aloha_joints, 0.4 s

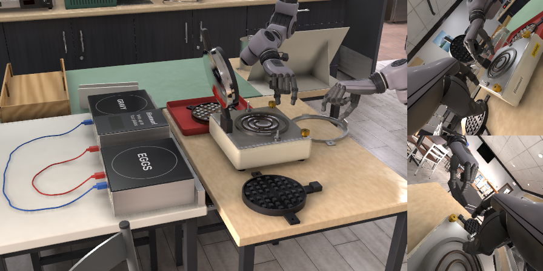R joints -2 7 91 -123 52 108, 477 -107 180, 33 19 -92, 57 74 36, 37, tips 15 11 125, 24 82 126, 5 43 75, -11 40 66, -27 37 60. L joints 6 3 77 -112 63 78, 493 52 178, 37 -35 -86, -19 88 -43, 25, tips 15 -19 124, 23 -74 126, 5 -44 74, -11 -40 66, -27 -37 59. Torso joints 635. Base. Camera 1808 303 747, -79 -42 -45, -46 89 0
[0.103, 0.045, 1.339, -1.957, 1.102, 1.358, 0.26, 0.015, -0.019, 0.124, 0.023, -0.074, 0.126, 0.005, -0.044, 0.074, -0.011, -0.040, 0.066, -0.027, -0.037, 0.059, -0.042, 0.130, 1.589, -2.148, 0.900, 1.882, 0.38, 0.015, 0.011, 0.125, 0.024, 0.082, 0.126, 0.005, 0.043, 0.075, -0.011, 0.040, 0.066, -0.027, 0.037, 0.060, 0.635, 0.000, 0.000, 0.000]

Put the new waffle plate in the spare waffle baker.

[0.105, 0.046, 1.337, -1.954, 1.103, 1.357, 0.26, 0.015, -0.018, 0.124, 0.023, -0.074, 0.125, 0.005, -0.044, 0.074, -0.011, -0.040, 0.067, -0.027, -0.037, 0.060, -0.040, 0.129, 1.588, -2.152, 0.900, 1.883, 0.39, 0.015, 0.011, 0.125, 0.024, 0.081, 0.126, 0.005, 0.043, 0.075, -0.011, 0.039, 0.066, -0.027, 0.038, 0.060, 0.635, 0.040, 0.092, -0.158]
